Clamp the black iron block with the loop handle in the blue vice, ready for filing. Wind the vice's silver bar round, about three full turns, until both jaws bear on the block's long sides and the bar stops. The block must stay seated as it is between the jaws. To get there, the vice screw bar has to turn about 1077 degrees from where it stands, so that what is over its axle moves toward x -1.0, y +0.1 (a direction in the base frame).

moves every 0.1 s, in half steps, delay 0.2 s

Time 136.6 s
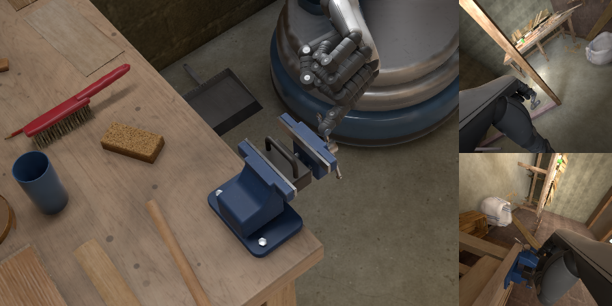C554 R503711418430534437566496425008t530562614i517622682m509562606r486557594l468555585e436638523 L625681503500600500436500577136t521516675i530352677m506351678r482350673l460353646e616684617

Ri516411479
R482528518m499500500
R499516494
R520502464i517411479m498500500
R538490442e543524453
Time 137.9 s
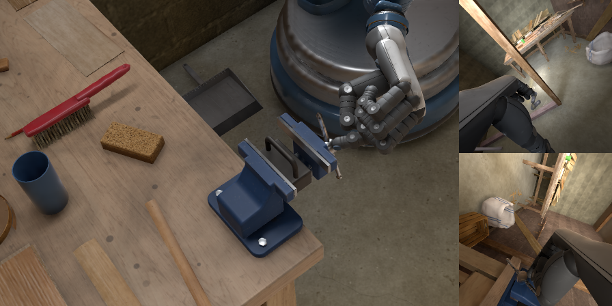C554 R519719399427534440564502423000t529560615i528549668m507562606r486557594l468555585e457653512 L625680504500600500436500576136t521516675i530352677m506351678r482350673l460353646e616683617

Ri498510504
R496498504i498509504
R498496504i498507503
hold
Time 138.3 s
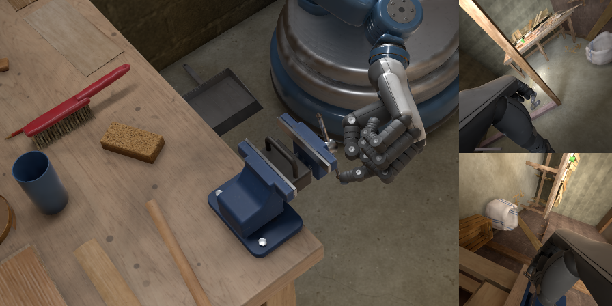C554 R519732396428534440565503424000t530562614i528560673m508562606r486557594l468555585e462657513 L625681503500600501436500577136t521516675i530352677m506351678r482350673l460353646e616683617

R498500504500500498500
R493500507498500498500i499501500
R489500509
R489498507496500498500i499500500m501500500
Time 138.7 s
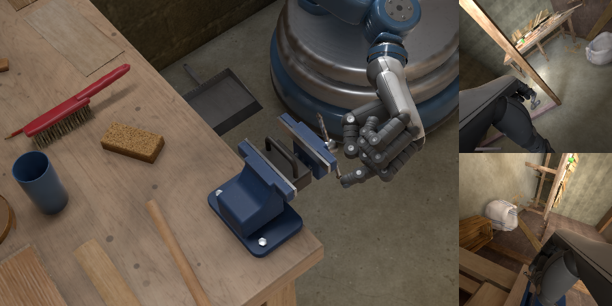C554 R519732397428535440565502424000t530562614i526567676m508562606r486557594l468555585e461657513 L625681503500600500436500577136t521516675i530352677m506351678r482350673l460353646e616683617

R491498507i500498500
R493500509
R493502511i500501500
R493502511i499501500
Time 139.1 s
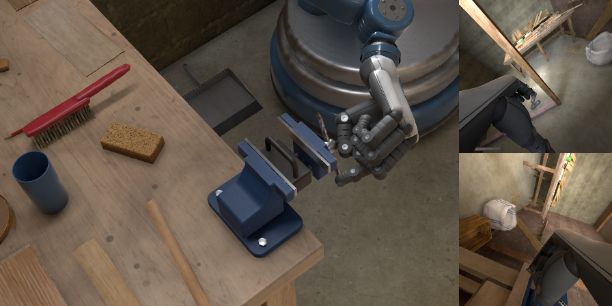C554 R517732398429535439565500424000t530562614i525567676m509562606r486557594l468555585e460656514 L624681503500600500436500577136t521516675i530352677m506351678r482350673l460353646e616683617

R493504513i500499500
R493504513i500497499
R493504513i501494498
R491506513i500497499
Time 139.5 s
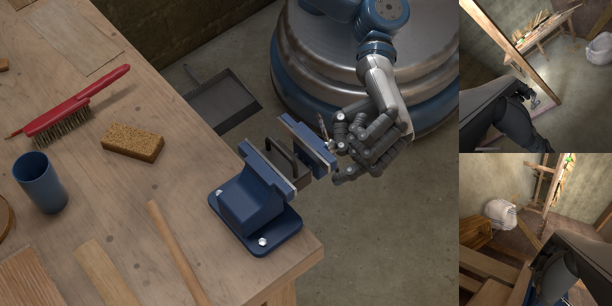C554 R515733400429535439565500424000t530562614i524571678m509562606r486557594l468555585e459656515 L625681503500600500436500577136t521516675i530352677m506351678r482350673l460353646e616683617

R491506513i500498499
R490508515i501495499 L500498502
R490508515i501492498
R490510515i502490497
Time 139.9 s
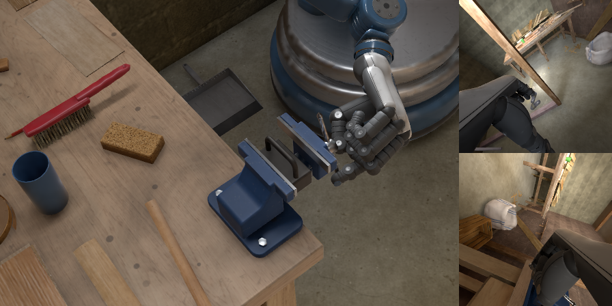C554 R514733401429535439565499424000t530562614i523576679m509562606r486557594l468555585e458656516 L625681503500600500436500577136t521516675i530352677m506351678r482350673l460353646e616683617

R488510515
R486512518i502485496
R484514520i503483495
R484514522502500502500i503482495
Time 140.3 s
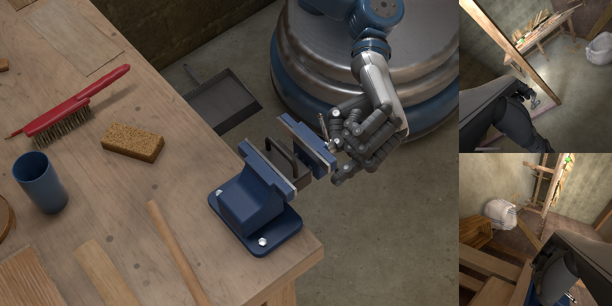C554 R514734402429535438565499424000t530562614i522581680m509562606r486557594l468555585e457655517 L625681503500600501436500577136t521516675i530352677m506351678r482350673l460353646e616683617

R480516524i504477493
R482516522i504474492
R482518524i505470491
R480520524i506467490
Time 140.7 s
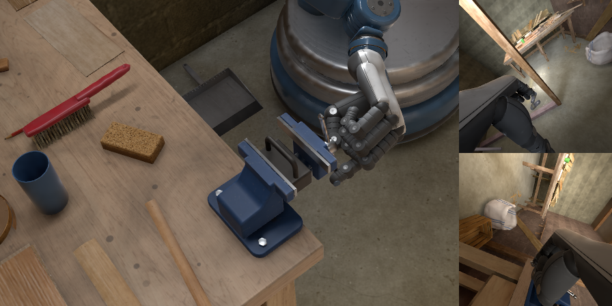C554 R513734404429534438565498424000t530562614i522586681m509562606r486557594l468555585e456655518 L625681503500600500436500577136t521516675i530352677m506351678r482350673l460353646e616683617

R479520526i506465489
R477522529i506462488
R498498502500500500500
hold
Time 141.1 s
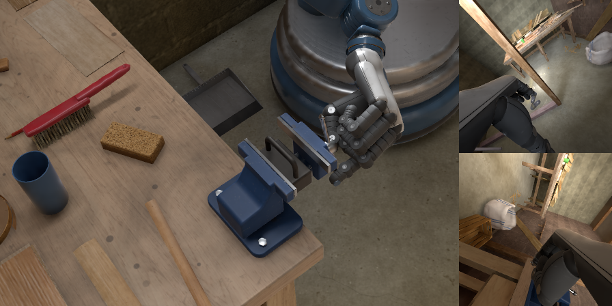C554 R512734405430534438566497425000t530562614i522589682m509562606r486557594l468555585e455655519 L625681503500600500436500577136t521516675i530352677m506351678r482350673l460353646e616683617

Ri498467488
R494510519i497469488
Ri498468487
R492508519i500470488 L500498504
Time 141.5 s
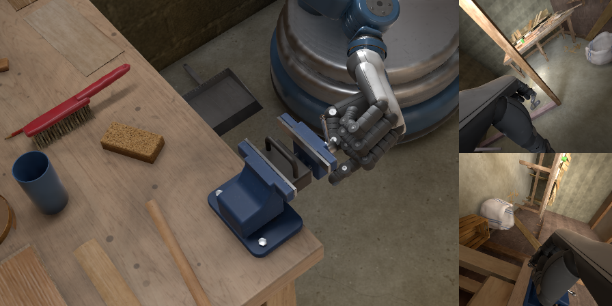C554 R513732402430534437565495424000t530562614i531578680m509562606r486557594l468555585e456655519 L624681503500600501436500577136t521516675i530352677m506351678r482350673l460353646e616683617

Ri506470488
Ri507469488
R492502519
R492500519
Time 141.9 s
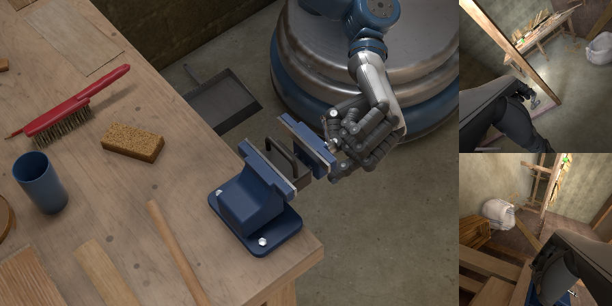C554 R513734402430534437566496425000t530562614i523575679m509562606r486557594l468555585e456655519 L625681503500600501436500577136t521516675i530352677m506351678r482350673l460353646e616683617

Ri507469487
hold
Ri507469487 L501496506
hold
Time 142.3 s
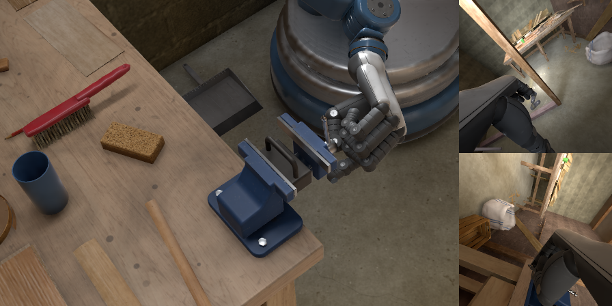C554 R513734402430534437566497425000t530562614i523573678m509562606r486557594l468555585e456655518 L625681503500600501436500577136t521516675i530352677m506351678r482350673l460353646e616683617

hold
Ri508468486
hold
Ri508468486
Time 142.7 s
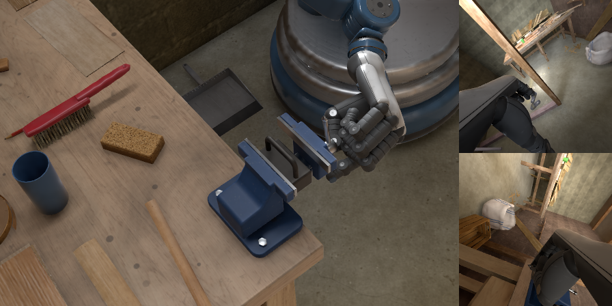C554 R513734402430534438566497425000t530562614i523573678m509562606r486557594l468555585e456655518 L625681503500600501436500577136t521516675i530352677m506351678r482350673l460353646e616683617

hold
hold
hold
Ri508469486
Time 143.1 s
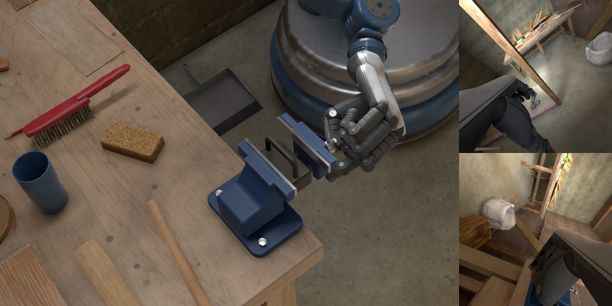C554 R513734402430534438566497425000t530562614i524572678m509562606r486557594l468555585e456655519 L625681503500600501436500577136t521516675i530352677m506351678r482350673l460353646e616683617

hold
Ri508469486
Ri508469485
Ri508469485
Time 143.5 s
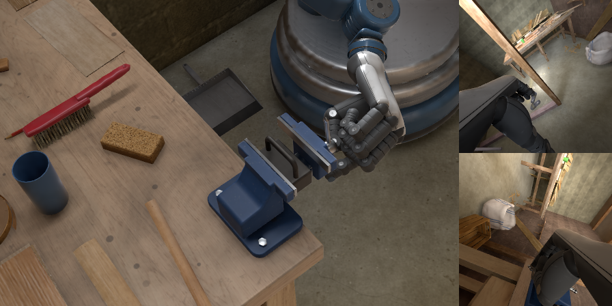C554 R513734402430534438565497424000t530562614i524570678m509562606r486557594l468555585e456655519 L625681503500600501436500577136t521516675i530352677m506351678r482350673l460353646e616683617

Ri508469485
hold
L500498504
hold
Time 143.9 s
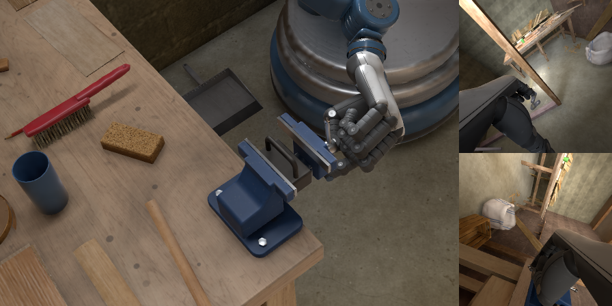C554 R512734402430534438565497424000t530562614i524569677m509562606r486557594l468555585e456655519 L625681503500600501436500577136t521516675i530352677m506351678r482350673l460353646e616683617

hold
hold
hold
Ri507471486
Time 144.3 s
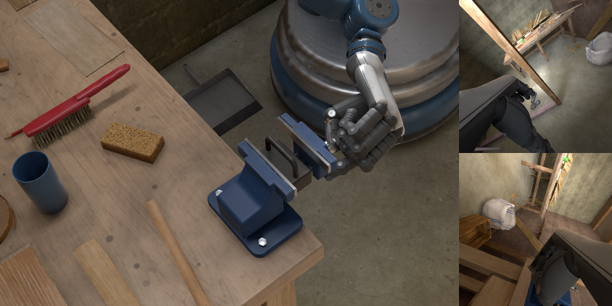C554 R512734402430534438565497424000t530562614i524568677m509562606r486557594l468555585e456655519 L625681503500600501436500577136t521516675i530352677m506351678r482350673l460353646e616683617

hold
hold
hold
hold
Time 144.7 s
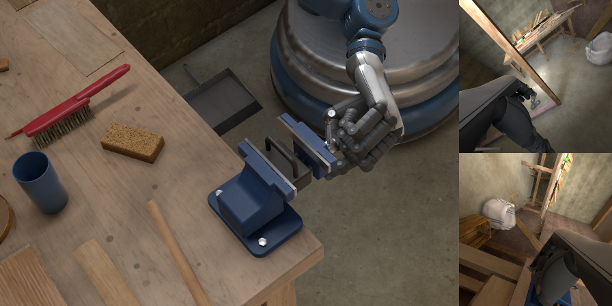C554 R512734403430534438565497424000t530562614i524568677m509562606r486557594l468555585e456655519 L625681503500600501436500577136t521516675i530352677m506351678r482350673l460353646e616683617

Ri507473487
hold
hold
hold
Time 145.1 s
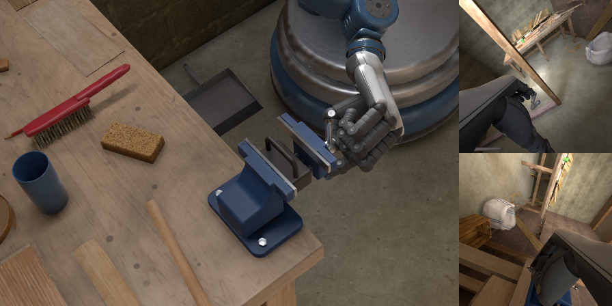C554 R512734403430534438565497424000t530562614i525567676m509562606r486557594l468555585e456655519 L625681503500600501436500577136t521516675i530352677m506351678r482350673l460353646e616683617

Ri506474488
Ri506475488
hold
hold
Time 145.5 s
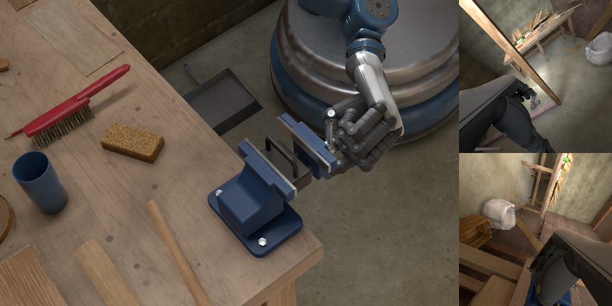C554 R512734403430534438566497425000t530562614i525566676m509562606r486557594l468555585e456655519 L625681503500600501436500577136t521516675i530352677m506351678r482350673l460353646e616683617

Ri506477489
Ri505478490
Ri505479490
hold
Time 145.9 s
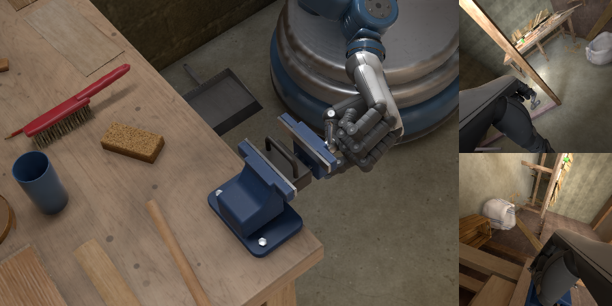C554 R512734403430534438566497425000t530562614i525565676m509562606r486557594l468555585e456655519 L625681503500600501436500577136t521516675i530352677m506351678r482350673l460353646e616683617

hold
Ri505480491
Ri504481491
hold
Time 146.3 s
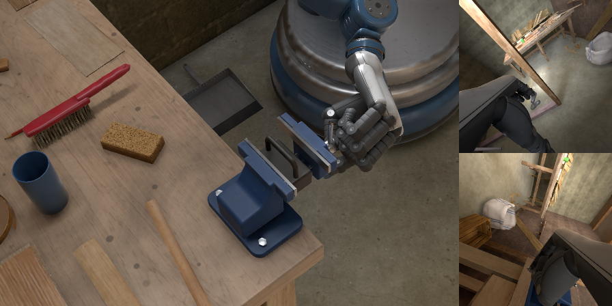C554 R512734403430534438566497424000t530562614i525565676m509562606r486557594l468555585e456655519 L625681503500600501436500577136t521516675i530352677m506351678r482350673l460353646e616683617

R498498518i504482492
R498496522
R497496525i504482492
R495496525i504481492
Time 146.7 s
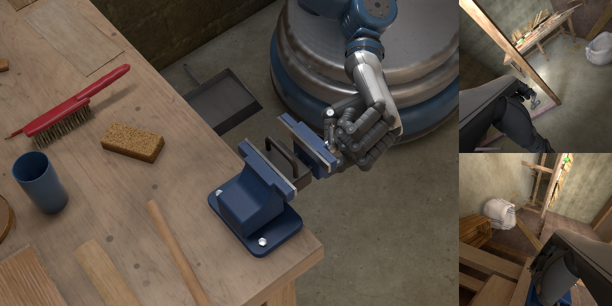C554 R512734403430534438566497425000t530562614i525566676m509562606r486557594l468555585e455655519 L625681503500600501436500577136t521516675i530352677m506351678r482350673l460353646e616683617

R493496527
R491494529i504480491
R491494529i505478491
R489494527i505476490
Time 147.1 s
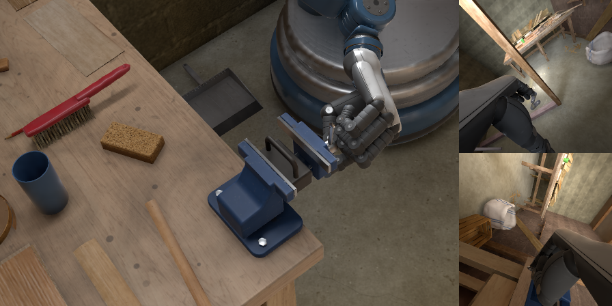C554 R511734405430534438566497425000t530562614i524571678m509562606r486557594l468555585e454655520 L625681503500600501436500577136t521516675i530352677m506351678r482350673l460353646e616683617

R487492530i506473489
R485490532
R487488528i507466486
R500494504i508463485
